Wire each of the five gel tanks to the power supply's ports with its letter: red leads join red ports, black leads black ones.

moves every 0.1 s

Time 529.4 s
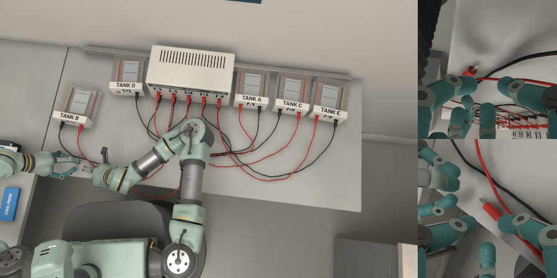C575 R392798297434572521569570479026t500479646i518510647m482511646e491739317 L373798305563577513444532576025t500520646i518490646m482490647e289749245

R490515504 L519514506501500500500
R490514504499501500500 L517513506
R491512503 L512511504
R492509502 L507510502
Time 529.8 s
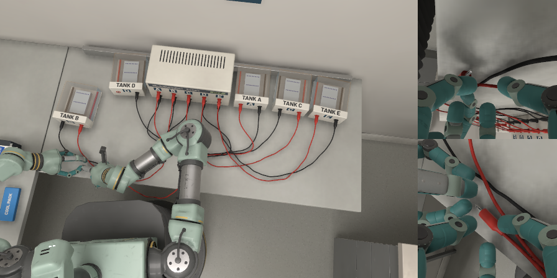C575 R390803299434572521569569478026t500479646i518510647m482511646e488743317 L377801307563576514444532577025t500520646i518490646m482490647e291753249

R494507502 L503508500
R495505501t500504500i496498499m503498500 L501507499
R497504502
R499504502t500504500i496498500m503498500 L501502499
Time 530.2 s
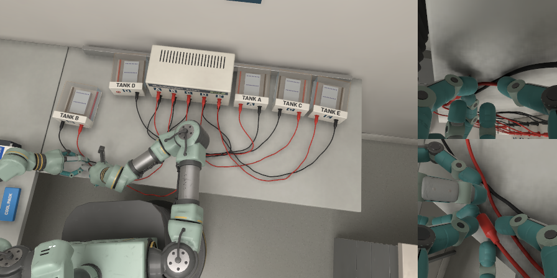C575 R387805300434572521569569477022t500481646i516508646m483510646e487744316 L378804308563576514444532577025t500520646i517490646m482490647e292755249

R500504501t500504500i497499501m504498500
Rt500504500i498500501m504498500
Rt500504500i497500501m504498500 Li502500501
R500502500t500504500i502503501m499501500
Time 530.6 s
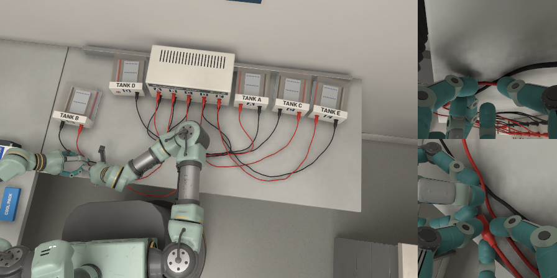C575 R387806300434572521568569477011t500487647i512504646m487507647e487745316 L378804308563576514444532577024t500520646i517490646m482490647e292755249

Rt500502499i499502500m503499499 Lt500501501
Rt500506497i493498497m509496496
Rt500510495i487495494m515493493 Li503499502
Rt500512494i486494493m516492491
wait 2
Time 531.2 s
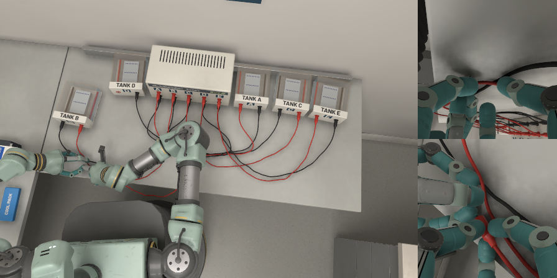C575 R387806300434572521568569477008t500488646i510503645m488506646e487745316 L378804308563576514444532577024t500520647i516490647m482490647e292755249

R502485500501505501500 L491487505502502502500i504499501
R503471502503510502500 L484474512504506504500
R508464510505517503500 L491459522507510507500t500501500
R515466518506521504500 L507451529509514509500i499500500
